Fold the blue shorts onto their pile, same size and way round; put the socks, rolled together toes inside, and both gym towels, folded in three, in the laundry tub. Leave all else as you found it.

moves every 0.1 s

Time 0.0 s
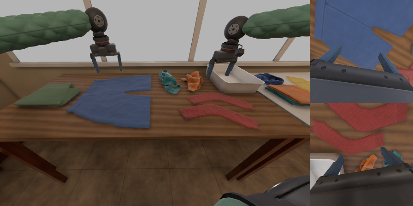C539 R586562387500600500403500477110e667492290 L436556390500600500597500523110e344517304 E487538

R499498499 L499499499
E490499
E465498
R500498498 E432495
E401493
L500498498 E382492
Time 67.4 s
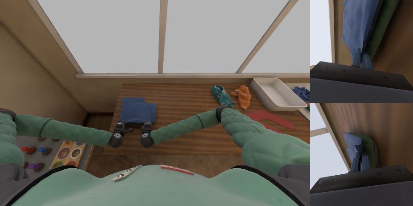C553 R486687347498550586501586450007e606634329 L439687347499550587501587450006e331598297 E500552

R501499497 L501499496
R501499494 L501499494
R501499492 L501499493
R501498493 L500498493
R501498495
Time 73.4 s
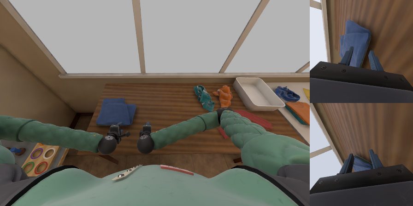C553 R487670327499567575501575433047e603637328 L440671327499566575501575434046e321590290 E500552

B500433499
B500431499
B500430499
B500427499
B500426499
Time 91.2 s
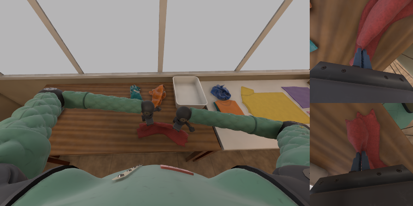C553 R539683326500600500442500418005e660618294 L486683337500600500528500404003e364603332 E500552

R487510478500502500500e492511500 L487510480500502500500
R492516485 L491516487
R496521492 L496521494500501500500
R498519498 L499520498
R499515499 L500515499
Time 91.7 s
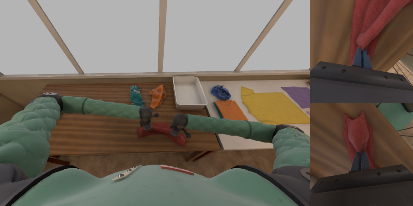C553 R536692322500600500441500419005e658623292 L484693332500600500526500403003e362608328 E500552

R500507499 L500507499
hold
hold
hold
hold
hold
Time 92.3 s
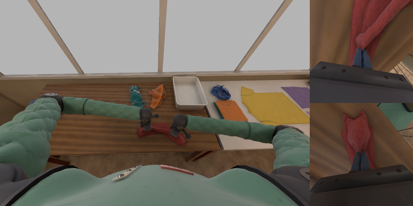C553 R536694321500600500441500419005e657624291 L484694332500600500526500403003e362609328 E500552

R499501500 L499501499
R499504500 L498504499
R499506499 L497506500
R499507499500501500507 L497507500500500500510
R500505500 L498504499500500500507
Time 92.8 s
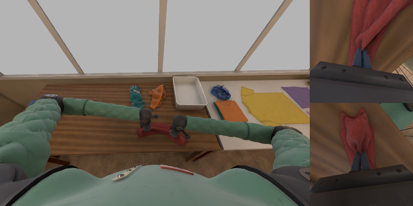C553 R536697321500600500441500420010e657625291 L483697332500600500526500403011e362610327 E500552

R500501500500500500500 L499501499
R500499499
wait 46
R499499499500500500509 L500500499500500500510
hold
hold
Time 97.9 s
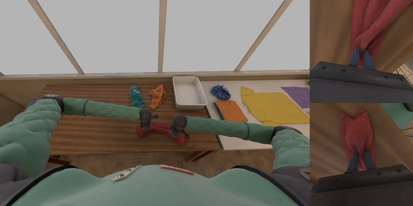C553 R536697322500600500441500419020e657625291 L483697332500600500526500403020e362610327 E500552

L499499499
hold
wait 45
R500499499500500500509 L499499499501500500509
hold
hold
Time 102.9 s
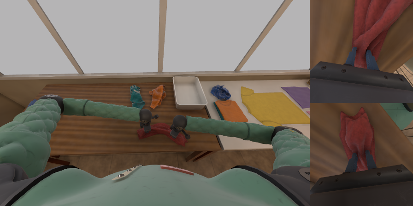C553 R536697322500600500441500419029e657625291 L483697332499600500526500403029e362610327 E500552

R499499499
R499499499500500500509 L500499499500500500509
hold
R499499499501500500510 L500499499500500500510
R499498499
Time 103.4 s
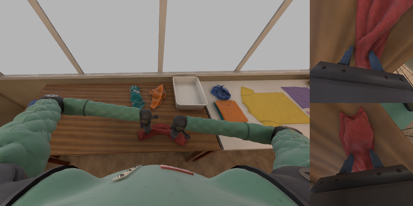C553 R536697321500600500441500419048e657625291 L483697332499600500526500403048e362610327 E500552

R500498499500500500504 L499498499500500499504
hold
R499498499
hold
hold
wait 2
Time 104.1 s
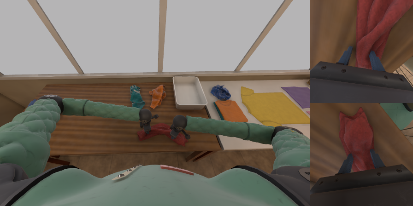C553 R536697321500600500441500419052e657625291 L483697332500600500526500403052e361610326 E500552

R500492499 L499493499
R500483499 L498487499e499491505
R499475500 L496480498
R499470499 L495477498
R499467499 L495475498
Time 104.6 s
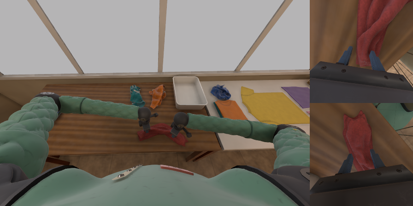C553 R536687322500600500441500419052e658622292 L482689332500600500526500403052e359606327 E500552

R499468499e501489511 L496476498
R500475499 L497481497
R500481499 L497486499
R500490499 L498492499
hold
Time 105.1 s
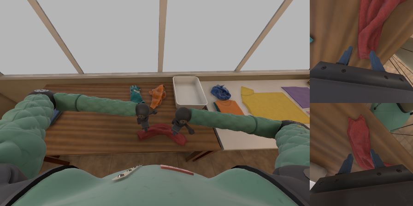C553 R537676322500600500441500419052e659618295 L480681332500600500526500403052e357602328 E500552

hold
hold
R500496501501500501500 L499499498500504500500
R501493503502500502503 L497499496500509500500
R503490506502500503500 L496499495500513500500
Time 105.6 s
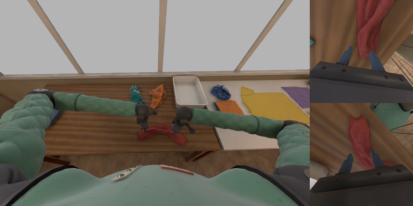C553 R537674323498600502441500419053e660617294 L480681331500600500517500401052e357601328 E500552

R504488507502500504505 L495500495500516500500
R504487507503501505500 L495500495500517500500
R505488507503501505500 L495500495500517500500e499489504
R504488507503500505500 L495499495500517500500
R504488507502500505505 L495500494500517500500
